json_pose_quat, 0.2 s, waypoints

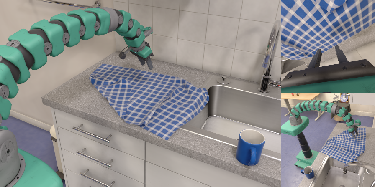R 875 -11 102, 45 -9 -89, 33 94 7, 45. Camera -257 -625 713, 74 43 -51, 49 -87 -1
{"arm": {"position": [0.875, -0.011, 0.102], "rotation": [0.238, 0.170, 0.956, -0.006], "gripper": 0.045}}

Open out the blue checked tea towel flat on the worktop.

{"arm": {"position": [0.851, 0.034, 0.101], "rotation": [0.202, 0.229, 0.952, -0.020]}}
